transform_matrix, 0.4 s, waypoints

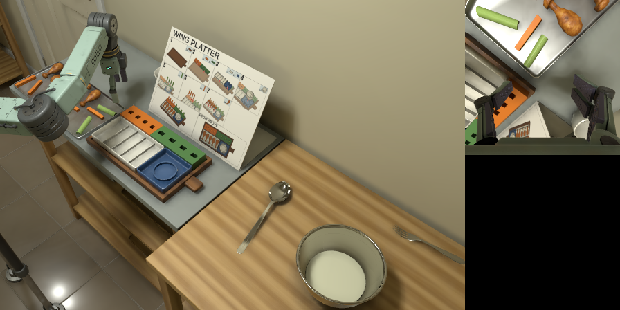R 656 -178 84, 0 -1 -100, 73 69 -1, 104. Base. Camera 28 -1244 1035, 51 45 -74, 66 -75 0
matrix: -0.686 0.728 -0.002 0.656 0.728 0.686 -0.007 -0.178 -0.004 -0.006 -1.000 0.084; gripper: 0.104
base: 0.000 0.000 0.000

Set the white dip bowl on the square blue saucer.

matrix: -0.858 0.514 0.000 0.746 0.514 0.858 -0.002 -0.156 -0.001 -0.001 -1.000 0.087
